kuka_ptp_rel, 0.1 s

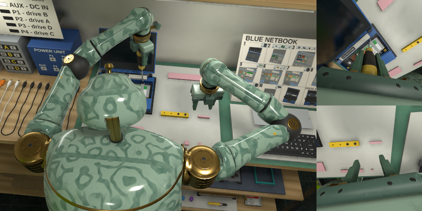R joints 104 65 -71 129 146 -129 101, 419 -269 971, 6 2 -100, 17 -98 -1, 52. L joints 112 -3 -73 51 136 -136 52, 601 -11 1013, 1 0 -100, -80 -60 -1, 29. Torso joints 210. Base. Camera -246 -124 1842, 60 3 -80, 8 -100 3

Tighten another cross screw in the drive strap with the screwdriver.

L: PTP_REL {A1 -1.10, A2 -0.29, A3 2.51, A4 0.13, A5 -0.71, A6 -2.41, A7 -9.78}
L: GRIP(0.3)
